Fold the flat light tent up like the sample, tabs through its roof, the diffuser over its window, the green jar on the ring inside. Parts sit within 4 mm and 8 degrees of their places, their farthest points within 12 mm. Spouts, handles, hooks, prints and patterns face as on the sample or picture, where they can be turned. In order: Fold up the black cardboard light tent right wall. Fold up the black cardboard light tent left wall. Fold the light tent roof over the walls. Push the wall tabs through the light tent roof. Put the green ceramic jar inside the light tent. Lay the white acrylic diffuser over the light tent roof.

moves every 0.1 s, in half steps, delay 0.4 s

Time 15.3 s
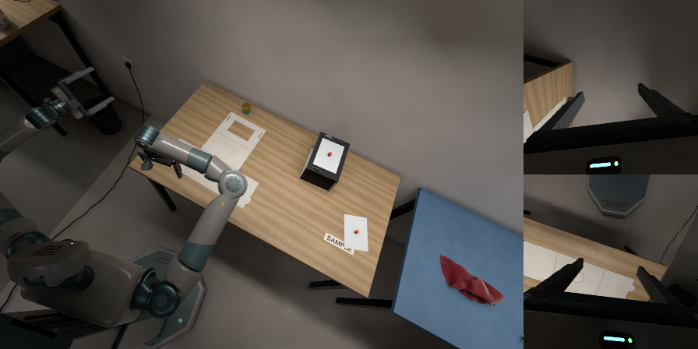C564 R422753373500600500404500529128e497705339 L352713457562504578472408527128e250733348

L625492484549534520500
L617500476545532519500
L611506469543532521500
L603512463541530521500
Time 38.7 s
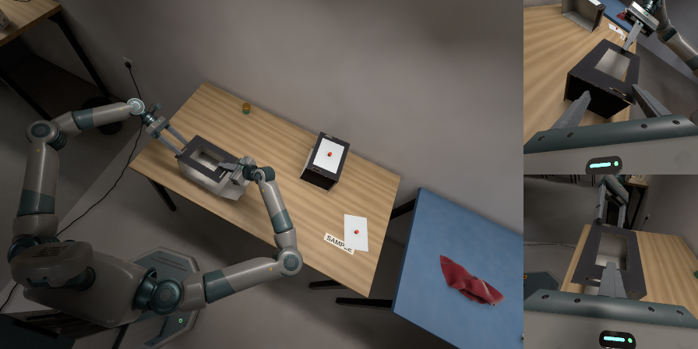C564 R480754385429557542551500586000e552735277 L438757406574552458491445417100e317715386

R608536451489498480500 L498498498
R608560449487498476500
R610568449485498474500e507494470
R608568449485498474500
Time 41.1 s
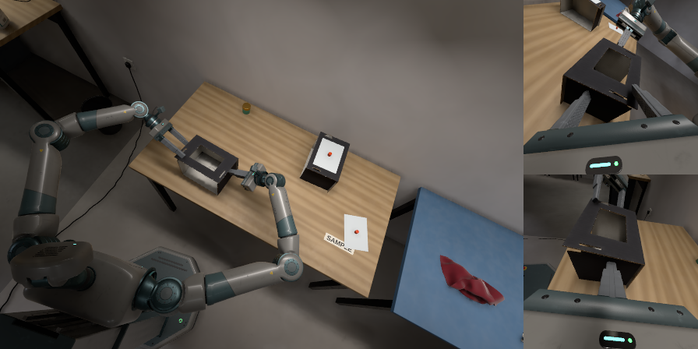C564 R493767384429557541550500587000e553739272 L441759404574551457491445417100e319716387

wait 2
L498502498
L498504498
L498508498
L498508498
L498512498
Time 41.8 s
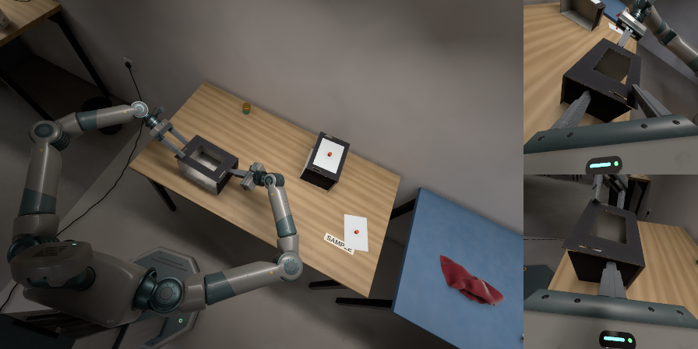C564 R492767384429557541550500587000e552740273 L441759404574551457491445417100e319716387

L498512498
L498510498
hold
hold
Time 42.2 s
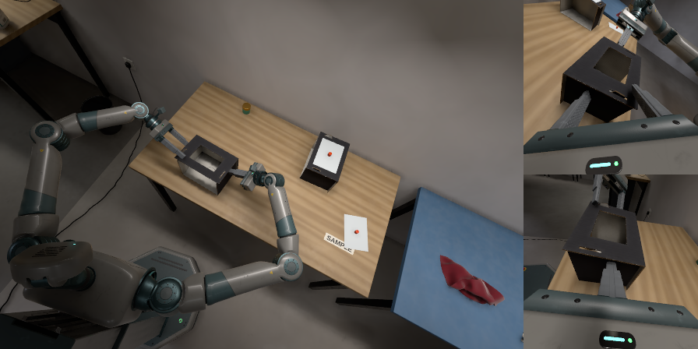C564 R492767384429557541550500587000e552740273 L441760404574551457491445417100e319716387

hold
L498506498
L498510498
L498514498
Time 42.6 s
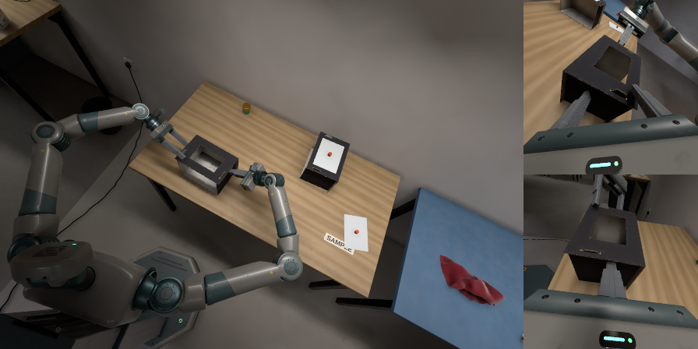C564 R492767384429557541550500587000e552740273 L441762404574551457491445417100e319718387

R500498498 L498512498
R508498492 L498512498
R520498487 L498512498
R531498483 L498512498
R533498481500500500540 L498510498
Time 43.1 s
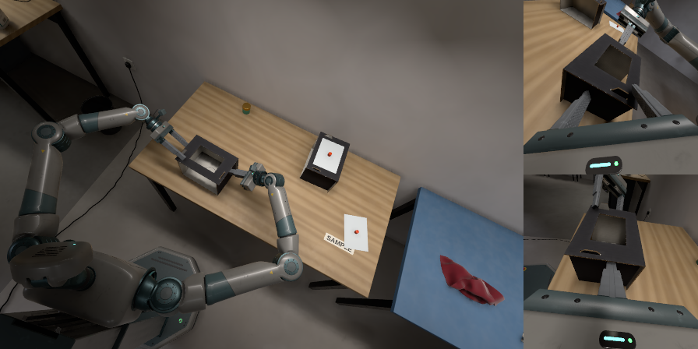C564 R492767384429557541550500587000e552740273 L441764404574551457491445417100e319719387

R533498479500500500540 L498502498
R529498481500500500540 L498496498
R520498487500500498529 L498490498
L498486498
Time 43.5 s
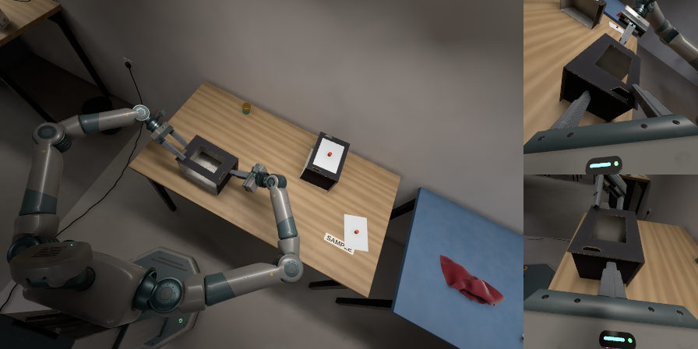C564 R495767382429557541550500587000e553740271 L441764404575550457490444418101e319720387

hold
R498496498500500500500
hold
hold
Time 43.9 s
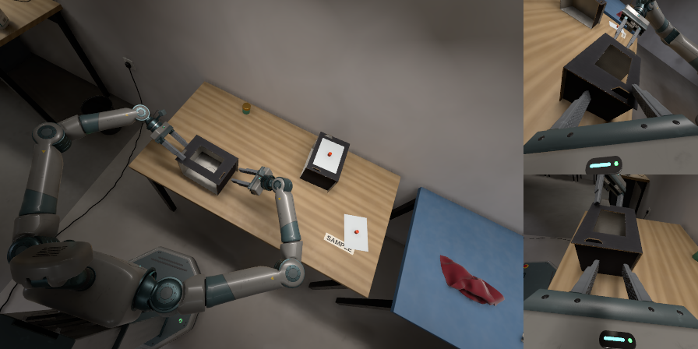C564 R501767379429557541550500587062e554740267 L441764404575551457491444418100e319719387

hold
hold
hold
L472478513
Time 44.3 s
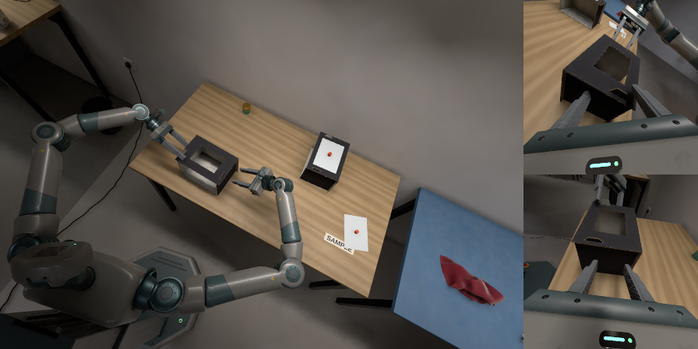C564 R501767379429557541550500587062e554740267 L441763404574552457491445417100e319718387

L449458526
R496498498 L441434532e476472491
L451420525e486464492
L474408513e500456492
L488408504e510456494
L496434498
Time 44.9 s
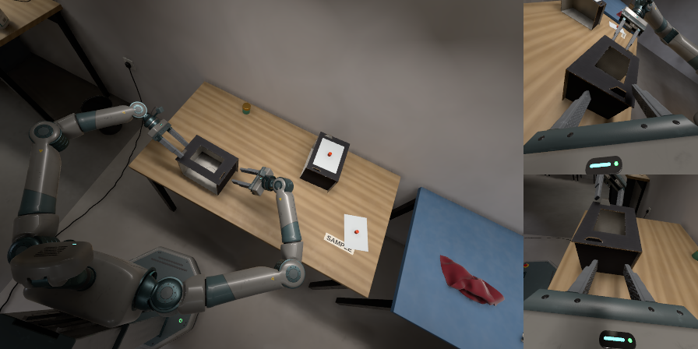C564 R501767379429557541550500587062e554740267 L437760406574552458491445417100e316717386

hold
hold
hold
hold
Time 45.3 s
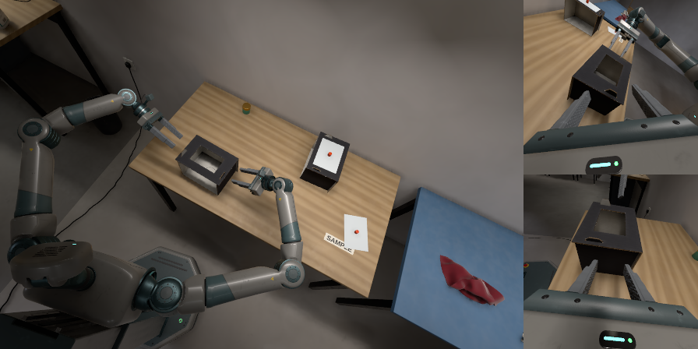C564 R501767379429557541550500587062e554740267 L431745410574552458491445417100e314709384

B501499499
B506496495
L498498498 B517491486
B528484476
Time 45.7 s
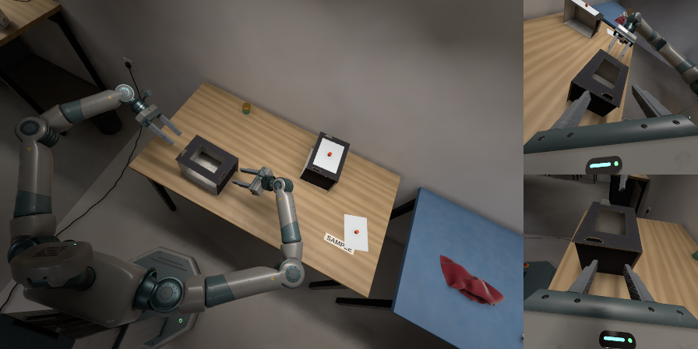C564 R501767379429557541550500587062e554740267 L431741410574552457491445417100e314707384

B537478468
B544473463
B547471460
B546472460
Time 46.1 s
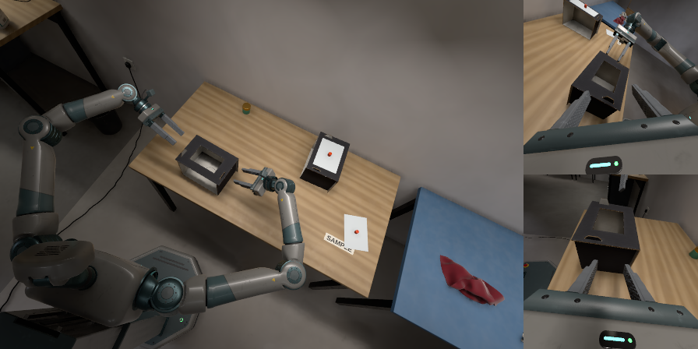C564 R503766379430557542551499586062e557740266 L434741410574551457490445417100e320707388

B541475463
B535479468
R492494498 B526484476
B515491486
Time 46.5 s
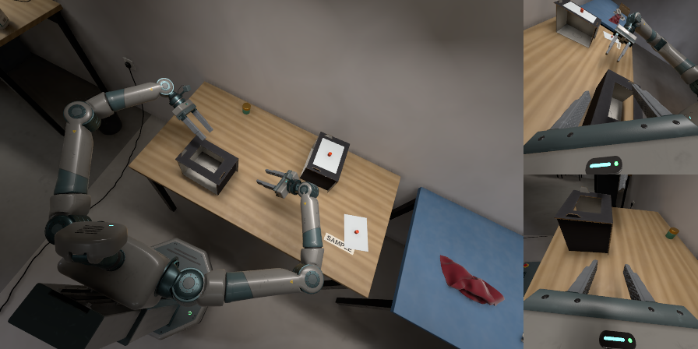C564 R536767380435557550560500580062e574740262 L471741419568551448480445419100e352707408

hold
hold
hold
hold
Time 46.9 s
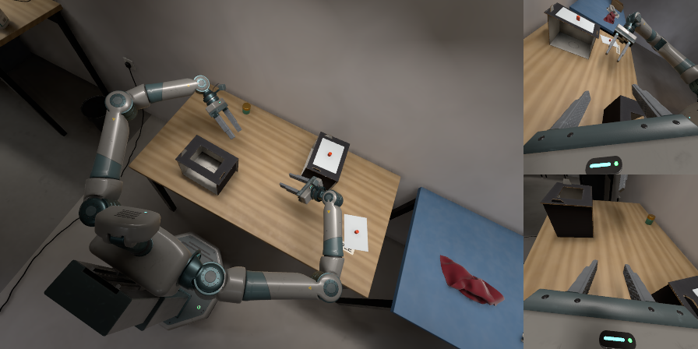C564 R563767376440557556568500573062e588740255 L501741422563552442472445421100e381707423

hold
hold
hold
hold
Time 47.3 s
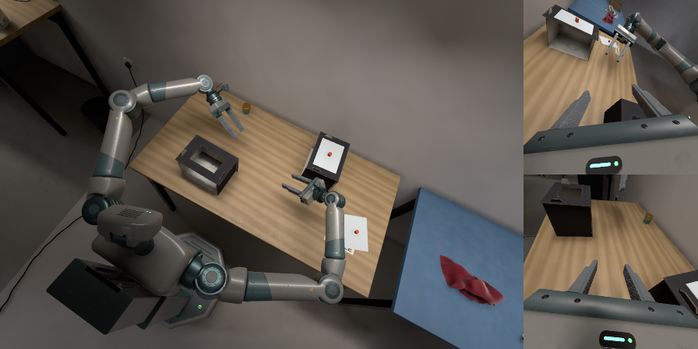C564 R563766375440557556568499573062e589740254 L502740421563551441471445421100e383707424

R535504477496512498484 L497524540510488502480
R575514456490524498500 L500550580518476503500
R604520439486534496500 L499568610524466505500
R608520435484536496500 L499570614526464505500
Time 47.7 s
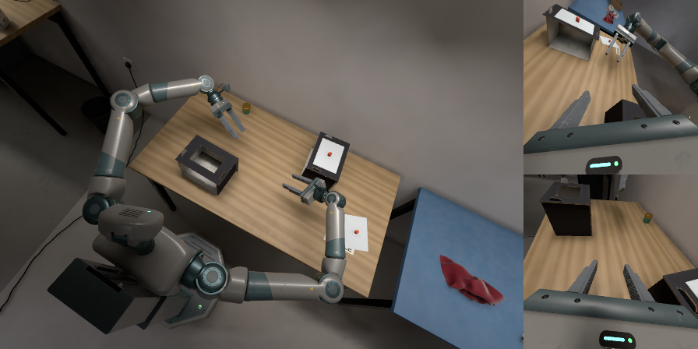C564 R564767376440557556568500573062e589740254 L503741422562552441472445422100e384707424

R608520435484536496500 L496570616526462505500e494502502
R608522433484536496500 L496568616526462505500e498500500
R608522433484536496500 L496566616528462505500e502500500
R610520433484536494500 L496566616528464505500e508502498
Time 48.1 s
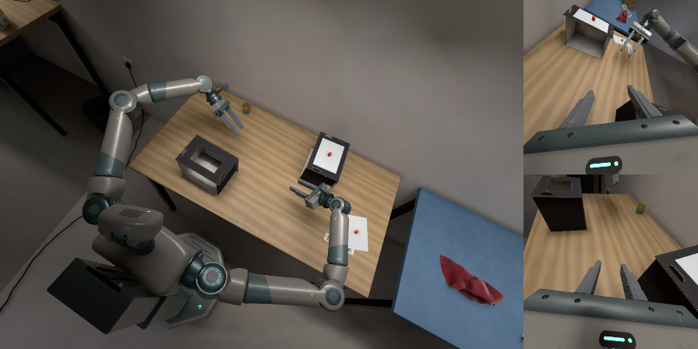C564 R575769370448561560577502564046e589739247 L503748433568557453482451414080e382708424

R608518433484536494500 L495566614528464505500
R608520433484538494500 L495566614526464505500
R608520433484538496500 L493566614526462505500
R610520433484538496500 L492566616526462507500
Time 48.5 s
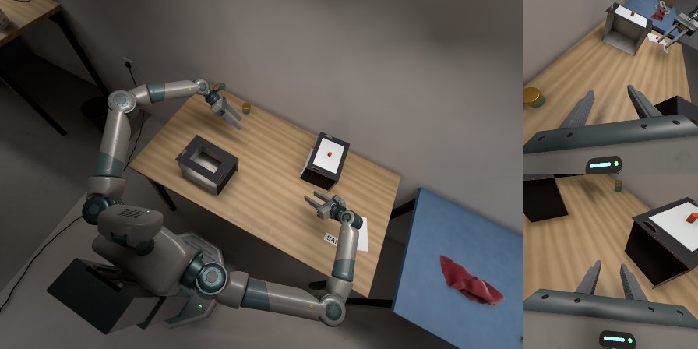C564 R595773358463568564589506545046e587736236 L503761454573565479504465406080e380708424

R608520431484536496500 L492566618528462507500
R608520429484536494500 L493562614528464505500
R608520429484536494500 L493550592522470503500
R608518431484538494500 L494534564516478502500
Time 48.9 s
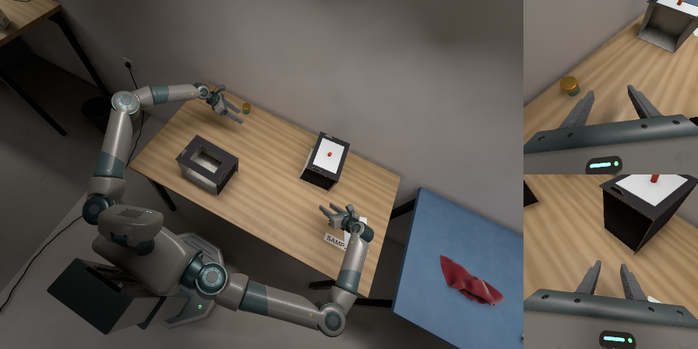C564 R612777348478574564596506526046e585735230 L503772472573568502523479405080e383709424

R606518431484538496500e504494510 L495518534
R602516431486534496500
R584514443488528496500 L496500504
R559510460492520496500
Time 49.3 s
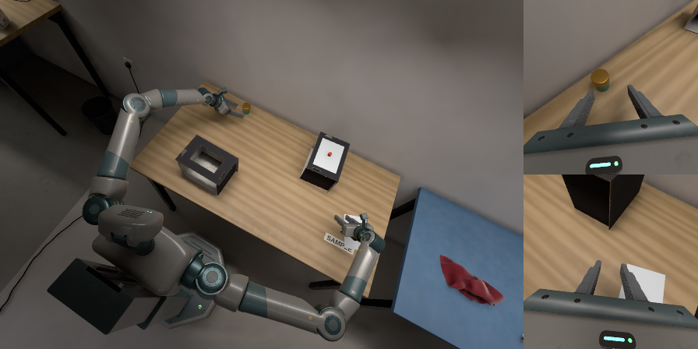C564 R635781334496581559600505501046e585734227 L502785494567568531546496411080e392710424

R531504479
hold
R500496498498502498500
hold
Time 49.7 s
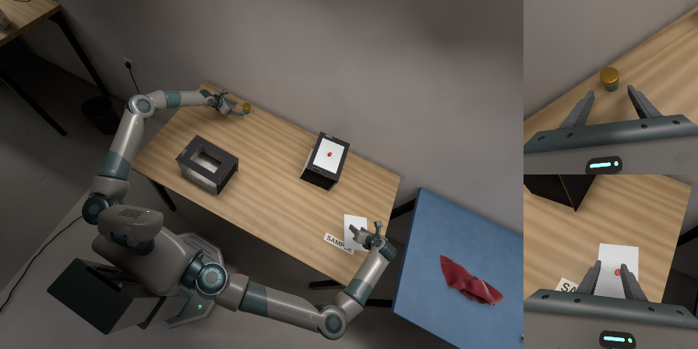C564 R653785322509586551598502479046e585734229 L501787499564567537550500413080e396710423

hold
hold
hold
R496524508 L514508506
